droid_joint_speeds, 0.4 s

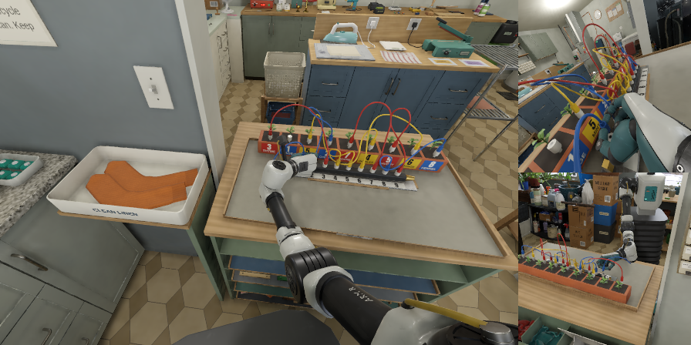R joints 33 -3 51 -74 -60 156, 658 -333 85, 84 -29 -46, -30 -95 6, 2, tips 17 34 107, 20 57 109, 6 45 62, -10 44 55, -22 42 50. Torso joints 381. Base. Head -13 45. Camera 80 -21 644, 67 -16 -72, -23 -97 0

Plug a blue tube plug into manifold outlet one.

[0.02, 0.00, 0.01, 0.16, 0.01, -0.03, 1.00, 0.000, 0.000, 0.000, 0.000, 0.000, 0.000, 0.000, 0.000, 0.000, 0.000, 0.000, 0.000, 0.000, 0.000, 0.000, 0.000, 0.000, 0.000, 0.000, 0.00, 0.00]
